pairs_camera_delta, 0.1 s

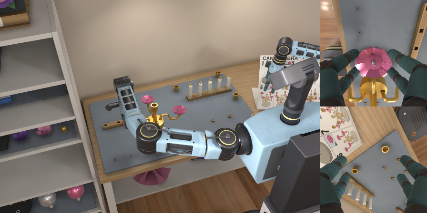R 551 -116 1646, -7 71 70, -31 65 -69, 88, tips 19 -52 131, 19 52 132, -19 51 131, -19 -52 132. L -146 68 1535, 5 72 69, -30 -65 70, 46, tips 19 31 130, 19 -32 131, -19 -33 131, -19 33 131. Base. Camera 1285, -3 -73 -68

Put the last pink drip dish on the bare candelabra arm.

R: position x=+0 y=+0 z=+0 grip=+1 thumb thumb_x=+0 thumb_y=+0 thumb_z=+0 index index_x=+0 index_y=+1 index_z=+0 middle middle_x=+0 middle_y=+0 middle_z=+0 ring ring_x=+0 ring_y=+0 ring_z=+0 | L: position x=+0 y=+0 z=+0 rotation rx=+0.1 ry=+0.0 rz=+0.0 grip=-15 thumb thumb_x=-1 thumb_y=-9 thumb_z=-1 index index_x=+0 index_y=+14 index_z=-3 middle middle_x=+0 middle_y=+16 middle_z=-3 ring ring_x=+0 ring_y=-15 ring_z=-3 | base forward=+0 left=+0 turn_left=+0.0
